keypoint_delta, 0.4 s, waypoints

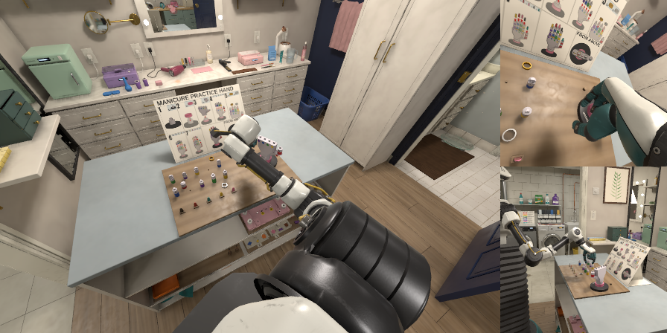R -19 534 576, 1 100 0, 0 0 100, 17, tips 16 24 124, 15 70 125, 7 43 74, -10 40 66, -22 39 60. Base. Head -48 46. Camera 677, 1 73 68, 100 -1 0

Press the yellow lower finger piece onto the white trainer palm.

R419553477515500501478499502t500500500i500500500m500500500r500500500l500500499 B500500500 E501500
